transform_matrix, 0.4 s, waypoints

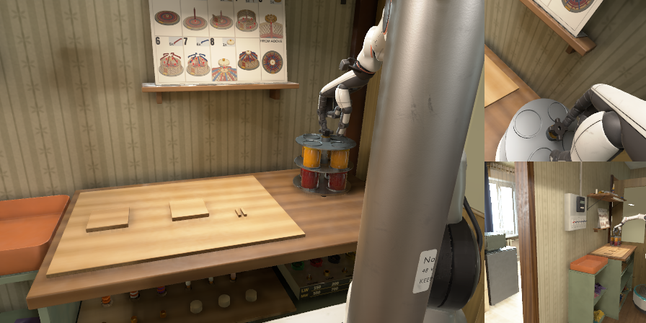R 692 -270 205, -1 1 -100, 98 17 -1, 31, tips 22 32 177, 21 105 179, 9 62 105, -14 57 94, -30 56 85. Base. Camera -219 321 443, 90 -28 -32, -30 -96 1
matrix: -0.173 0.985 -0.008 0.692 0.985 0.173 0.005 -0.270 0.006 -0.007 -1.000 0.205; gripper: 0.031; thumb: 0.022 0.032 0.177; index: 0.021 0.105 0.179; middle: 0.009 0.062 0.105; ring: -0.014 0.057 0.094; little: -0.030 0.056 0.085
base: 0.000 0.000 0.000

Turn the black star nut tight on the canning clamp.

matrix: -0.245 0.970 0.000 0.666 0.970 0.245 0.003 -0.288 0.003 0.001 -1.000 0.204; gripper: 0.029; thumb: 0.021 0.032 0.177; index: 0.020 0.102 0.178; ring: -0.014 0.057 0.093
